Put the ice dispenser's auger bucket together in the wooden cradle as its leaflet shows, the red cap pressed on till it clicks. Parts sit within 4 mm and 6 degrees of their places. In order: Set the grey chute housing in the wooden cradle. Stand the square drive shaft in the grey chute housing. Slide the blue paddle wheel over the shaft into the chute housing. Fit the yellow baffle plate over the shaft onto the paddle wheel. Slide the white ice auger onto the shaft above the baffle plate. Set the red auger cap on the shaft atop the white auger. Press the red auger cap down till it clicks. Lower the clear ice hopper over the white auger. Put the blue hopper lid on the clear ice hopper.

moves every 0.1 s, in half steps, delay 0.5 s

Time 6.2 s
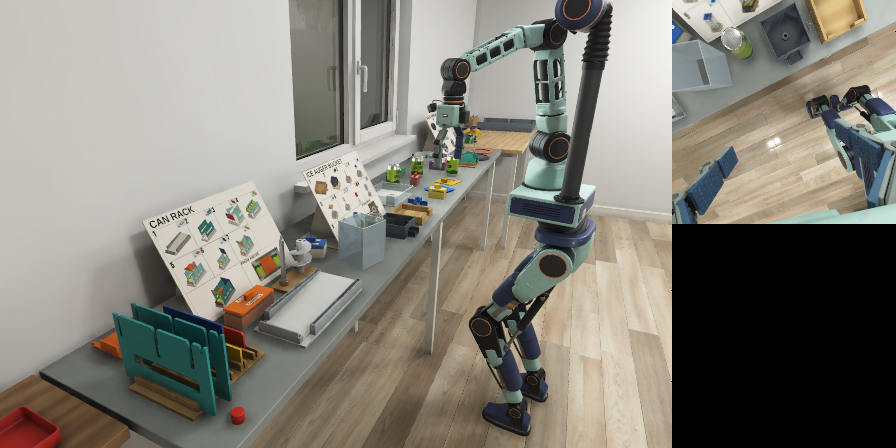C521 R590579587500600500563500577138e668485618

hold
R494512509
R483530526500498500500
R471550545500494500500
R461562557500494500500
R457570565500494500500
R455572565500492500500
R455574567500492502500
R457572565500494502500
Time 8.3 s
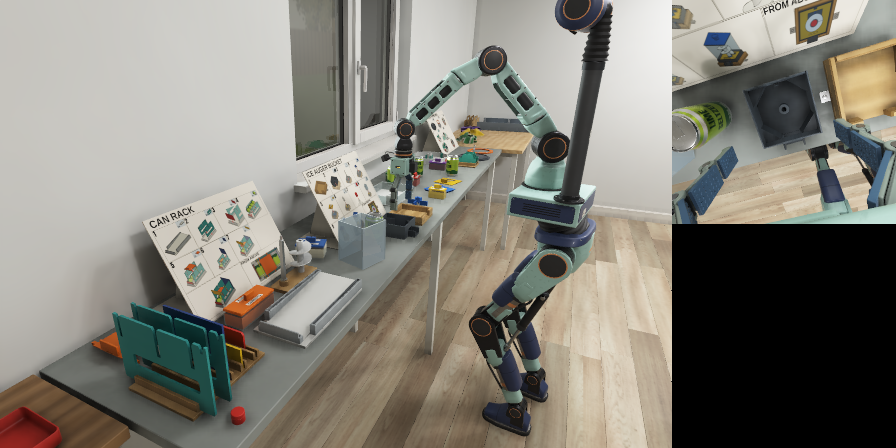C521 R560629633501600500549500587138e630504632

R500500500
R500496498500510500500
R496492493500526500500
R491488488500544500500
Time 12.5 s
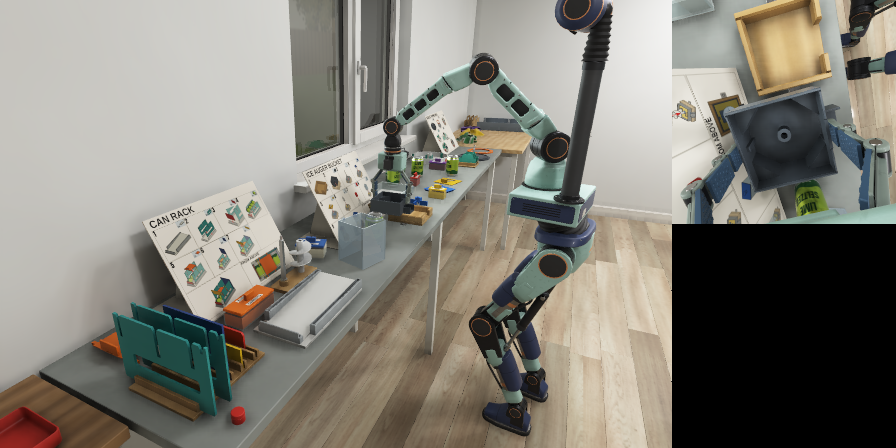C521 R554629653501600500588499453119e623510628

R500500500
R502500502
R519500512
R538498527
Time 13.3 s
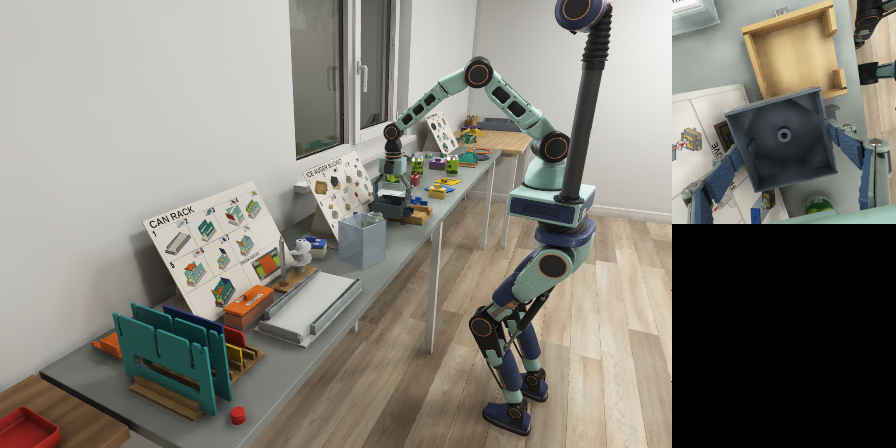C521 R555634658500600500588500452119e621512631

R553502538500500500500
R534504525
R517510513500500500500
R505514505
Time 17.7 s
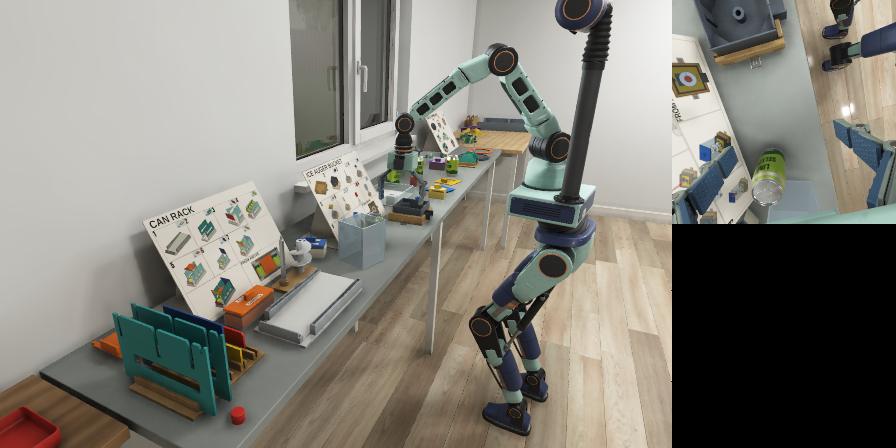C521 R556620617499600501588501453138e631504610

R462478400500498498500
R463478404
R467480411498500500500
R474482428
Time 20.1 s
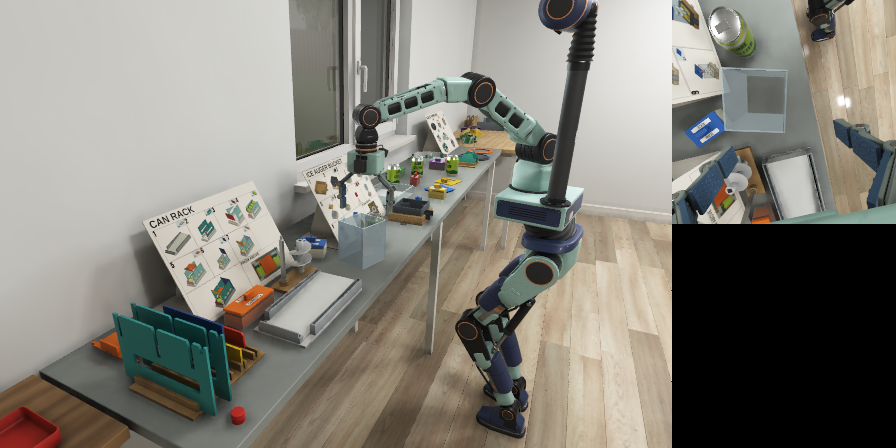C521 R520607557500600500588500453138e605523583

B519539500
B519538500
B518537500
B517536500
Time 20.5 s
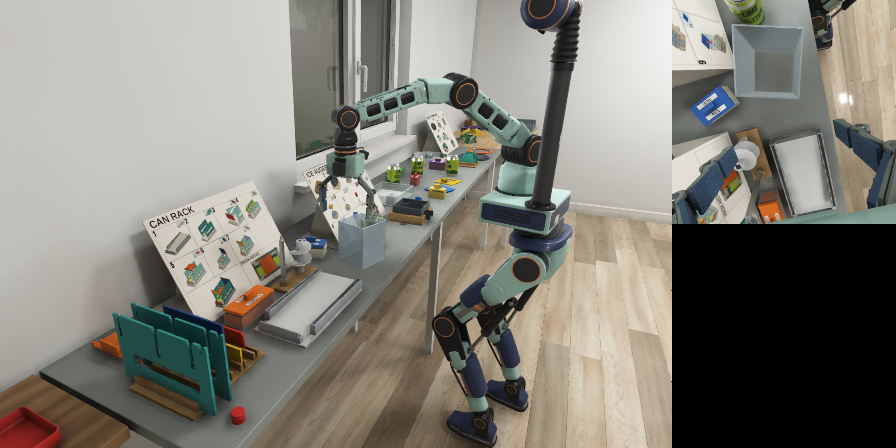C521 R503607548500600500588500453138e586523574

B516535500
B515533500
B514530500
B513527500
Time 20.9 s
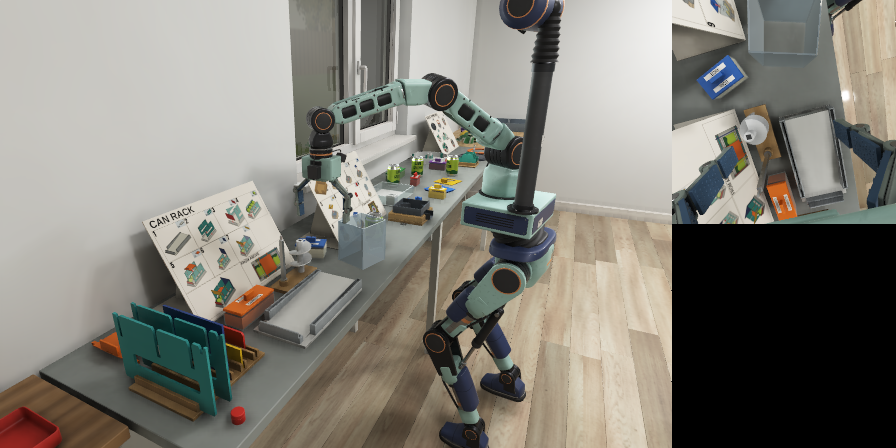C521 R488608541500600500588500453138e573523568

B512524500
B511522500
B509518500
B506514500
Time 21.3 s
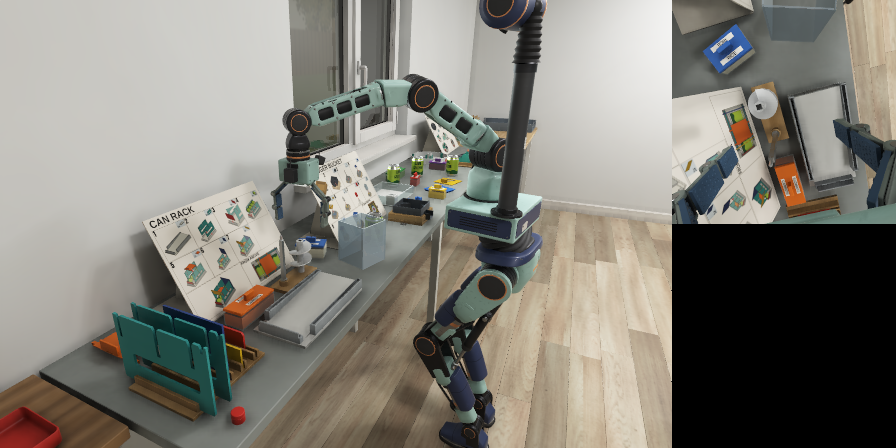C521 R474608534500600500588500453138e558523561

B504510500
B503505500
hold
hold
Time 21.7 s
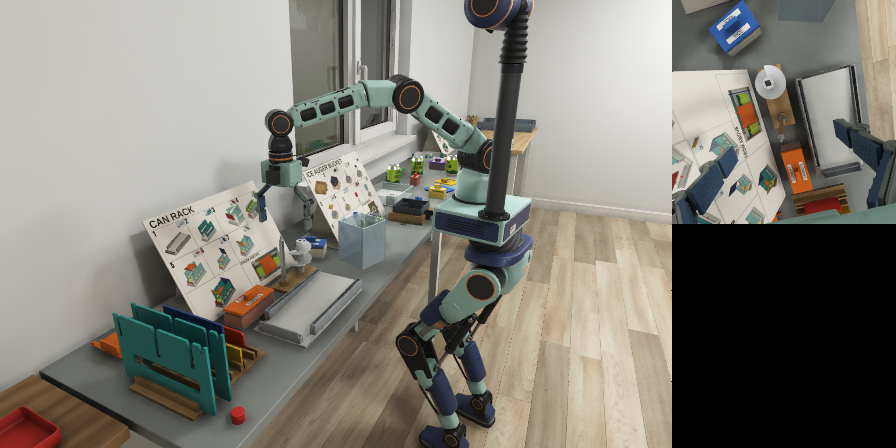C521 R463608529500600500588500453138e547523555

hold
hold
hold
R506520501500504500460
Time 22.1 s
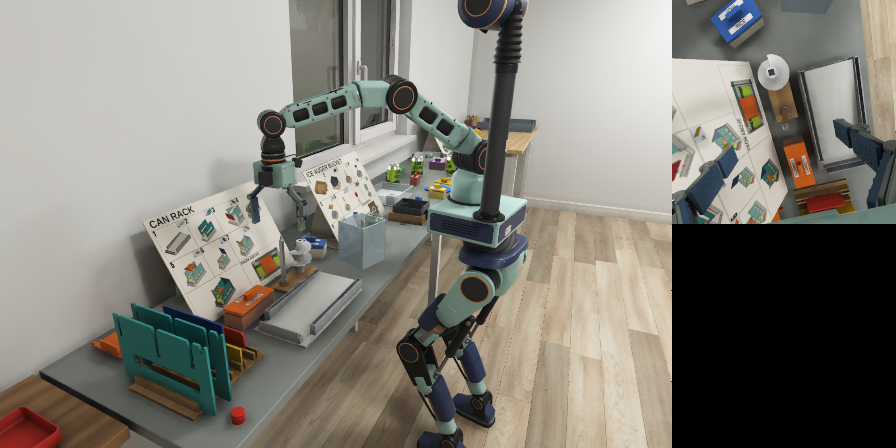C521 R459608528500600500588500453138e542523553

R511540502500508500460
R509556502500506500460
R502560502500502500460
R500552500500500500460
R500536498500500500460
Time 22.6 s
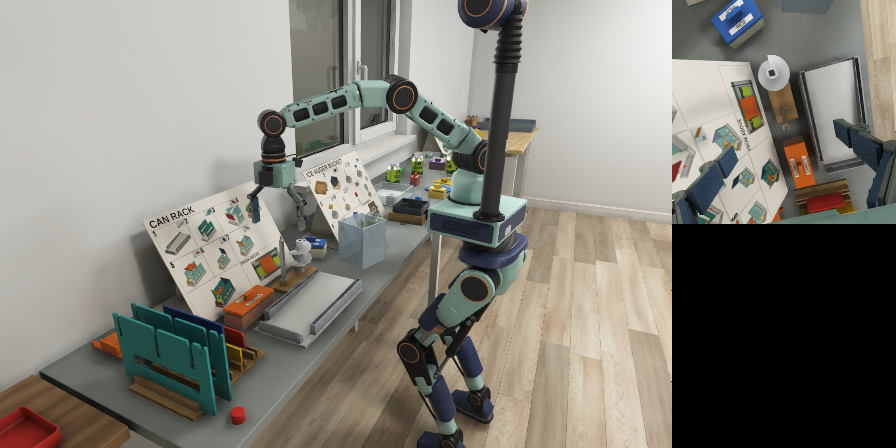C521 R460607528500600500588500453138e543523553

R502516500500500500460
R500506500500500500461
hold
hold
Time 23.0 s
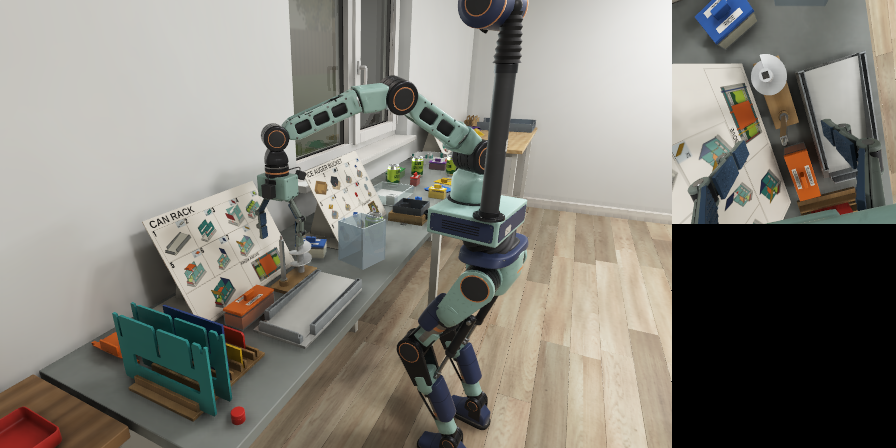C521 R461618528500600500586500450105e542525552

R500498500500500500463
hold
hold
hold
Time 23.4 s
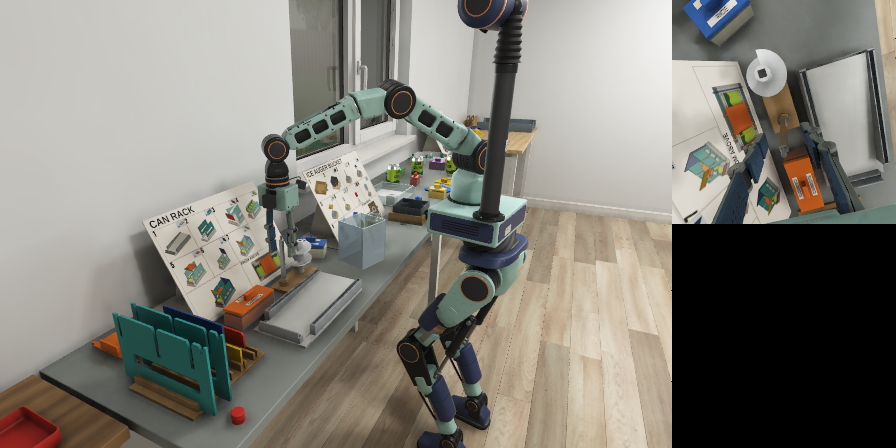C521 R461623528500600500586500450046e541526552

hold
hold
hold
hold
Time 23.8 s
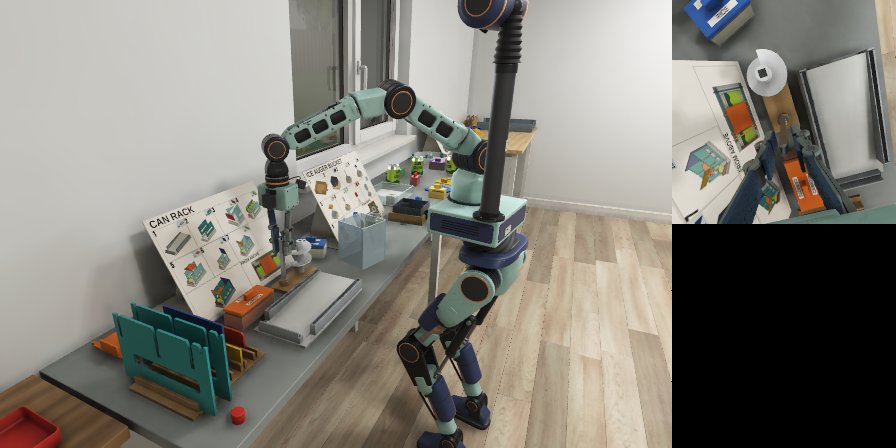C521 R461623528500600500586500450012e541526552

R500482500
R500462500
R502440502
R506426507
R510412518
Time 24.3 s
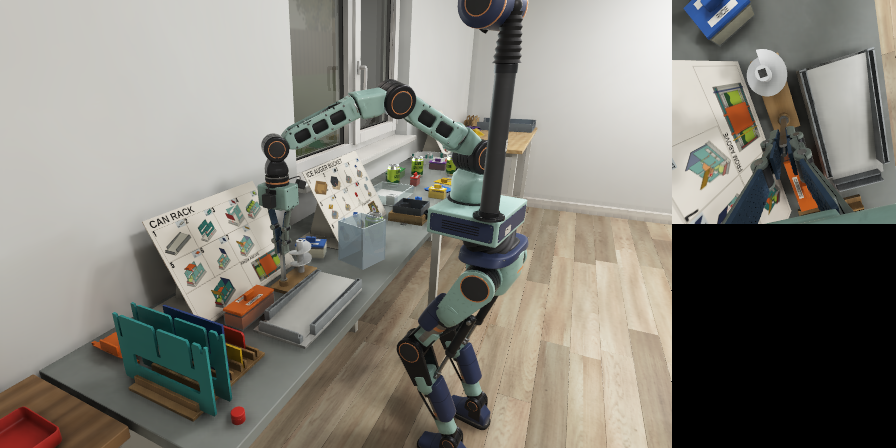C521 R461623528500600500586500450009e541526552

R518406535
R530414553
R541430567
R548448580
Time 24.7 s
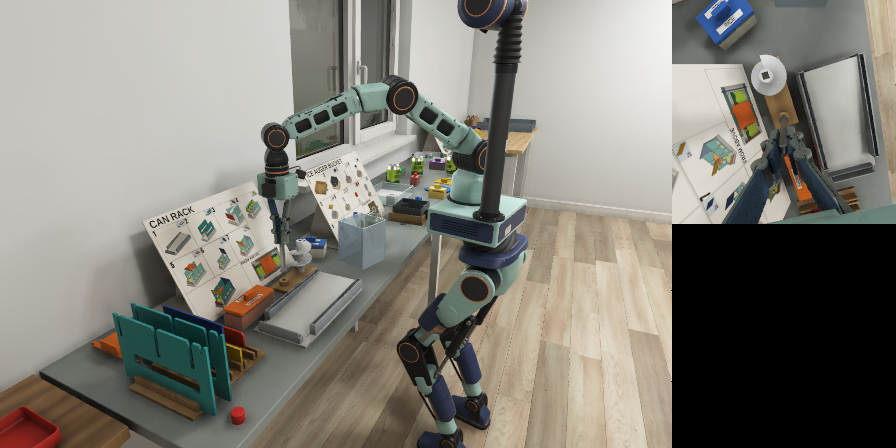C521 R461614528500600500586500450009e543524553

R551466587
R552482591
R555492593
R555498593
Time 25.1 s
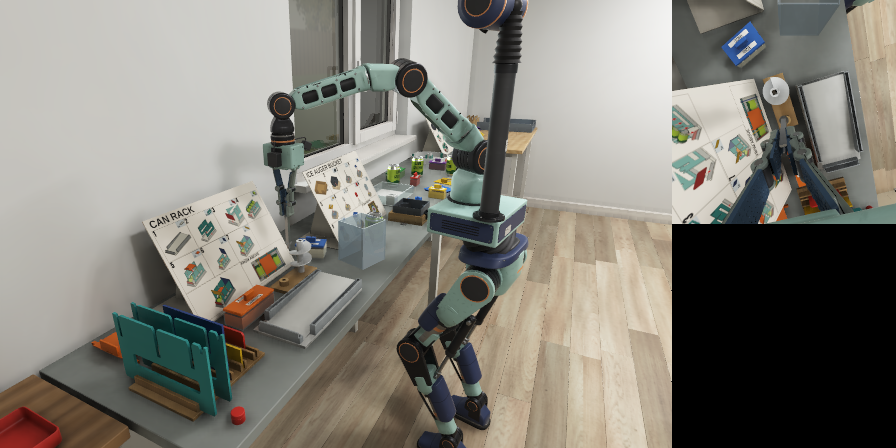C521 R467595537500600500586500450009e549513557

R555500595
R555500593
R557500592502498500500
R557500594
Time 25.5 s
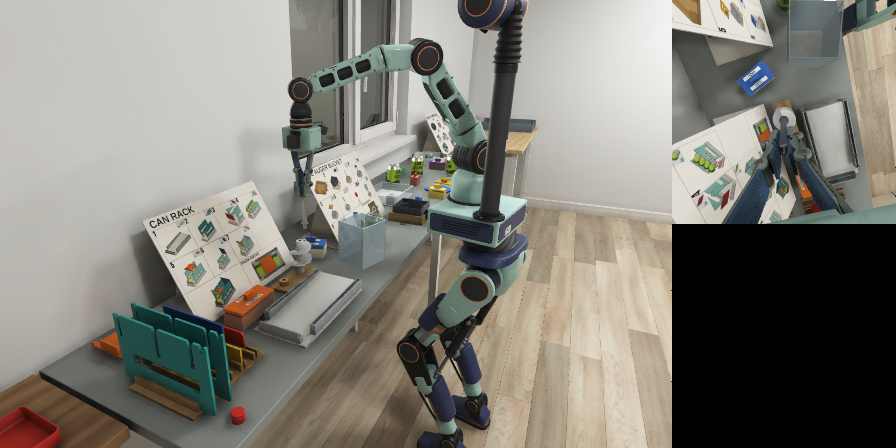C521 R479589558500600500586500450009e564497569

R555500597
R555502595
R555502593
R555500593
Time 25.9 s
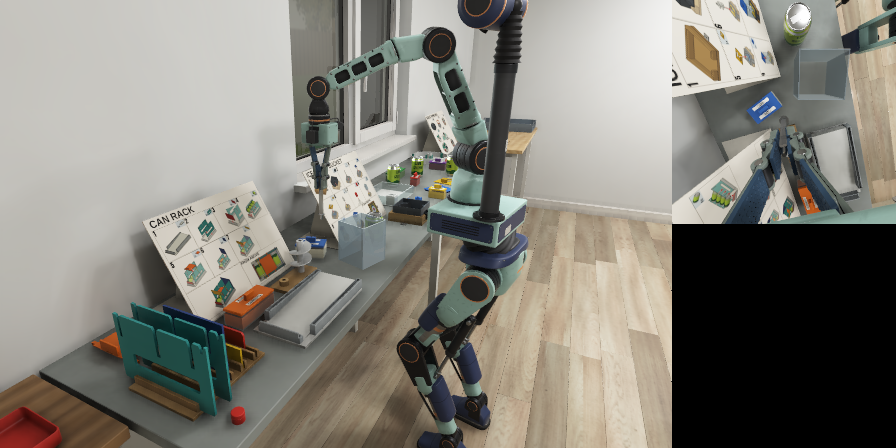C521 R490589576500600500586500450009e572492575

R555500593
R557500592
R558500590
R558500590
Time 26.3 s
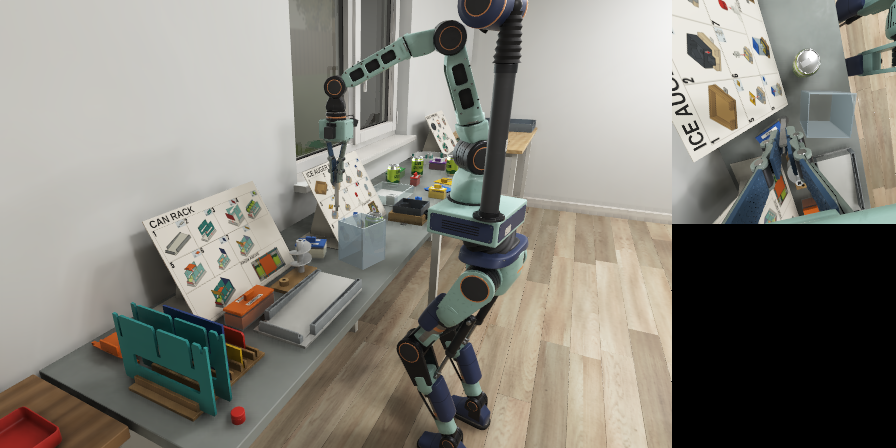C521 R503590596500600500587500450009e582487582

R560502587
R564502589
R565502586
R569500583
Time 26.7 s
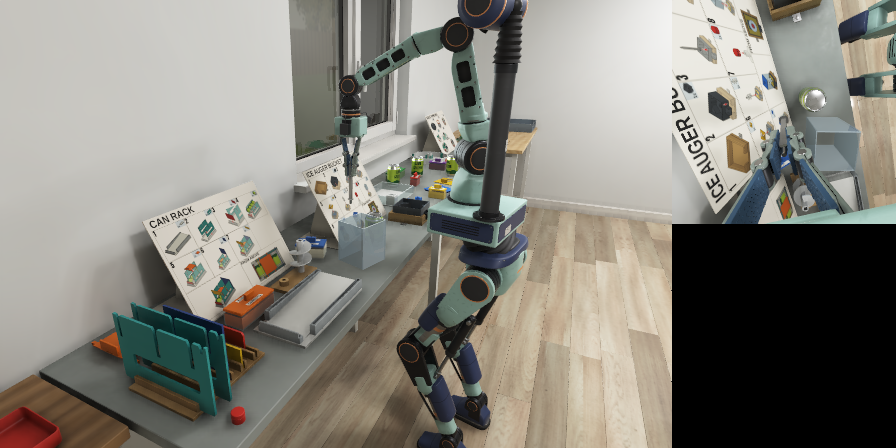C521 R517590619500600500587500450009e591485588

R572500581502498500500
R574500578
R579502575
R584502568
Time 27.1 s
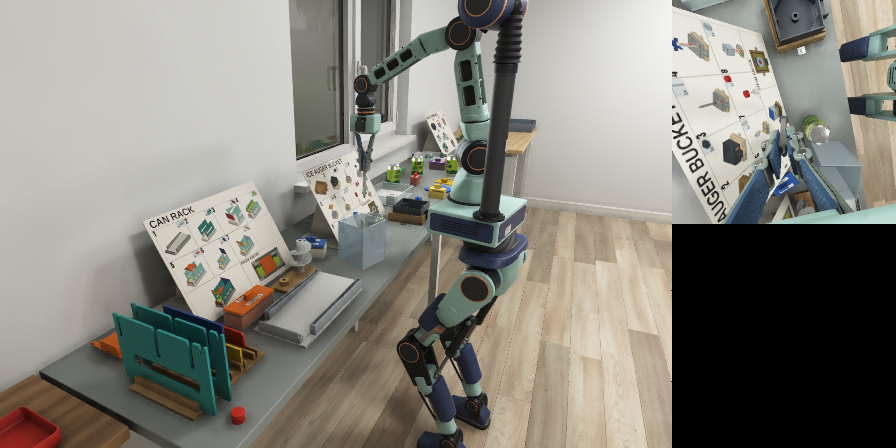C521 R531590637500600500587500450009e596484591

R587502563
R588506559
R590516556
R587532553
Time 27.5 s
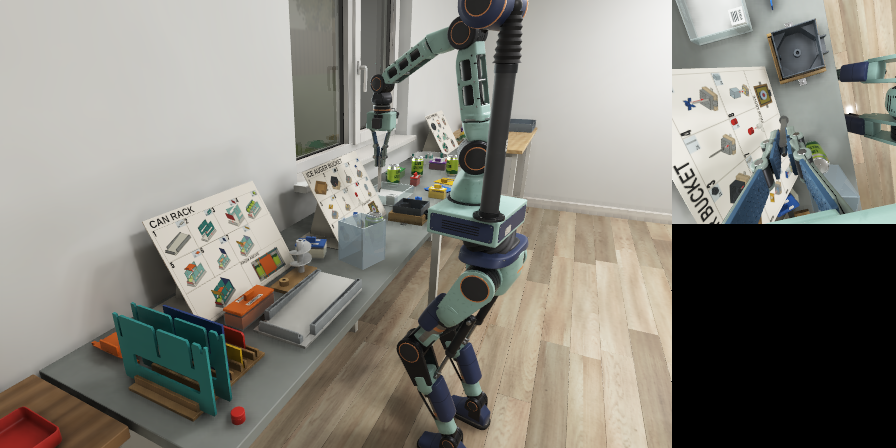C521 R545591652499600500587501451009e599484593

R575550545
R550572532e446514534
R528584518502500498500
R509574506
